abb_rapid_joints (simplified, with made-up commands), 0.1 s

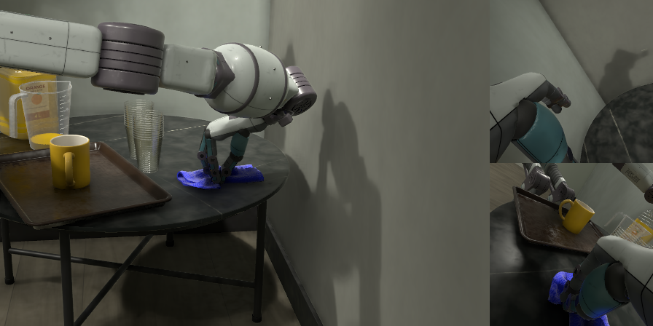R joints 128 36 -100 42 135 -103 -127, 879 -360 429, -12 15 -98, -64 75 19, 0, tips 20 50 154, 31 57 153, 6 65 155. L joints 126 32 -42 118 50 -115 56, 790 100 855, 14 0 -99, -99 0 -14, 119, tips 21 14 152, 30 -130 154, 6 -130 154. Torso joints 16. Camera -137 -1476 1001, 66 67 -34, 72 -69 4
T_ROB_R: MoveAbsJ [127.8,36.5,-99.6,41.8,134.8,-102.8,-126.5], v10, fine, tool0;
T_ROB_R: g_MoveTo 0.0;
T_ROB_R: Set_thumb [20.2,50.3,153.8];
T_ROB_R: Set_index [31.0,57.4,153.2];
T_ROB_R: Set_middle [6.0,65.2,154.9];
T_ROB_L: MoveAbsJ [125.9,31.9,-41.9,117.7,50.3,-115.5,56.1], v10, fine, tool0;
T_ROB_L: g_MoveTo 119.0;
T_ROB_L: Set_thumb [21.4,13.5,151.9];
T_ROB_L: Set_index [29.9,-129.6,153.6];
T_ROB_L: Set_middle [5.8,-130.1,154.5];
Set_torso [16.3];

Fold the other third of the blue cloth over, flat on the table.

T_ROB_R: MoveAbsJ [128.7,40.0,-98.7,48.5,135.1,-97.1,-119.0], v300, fine, tool0;
T_ROB_R: Set_thumb [24.7,81.2,140.6];
T_ROB_R: Set_index [28.1,42.0,145.3];
T_ROB_R: Set_middle [6.7,54.7,149.5];
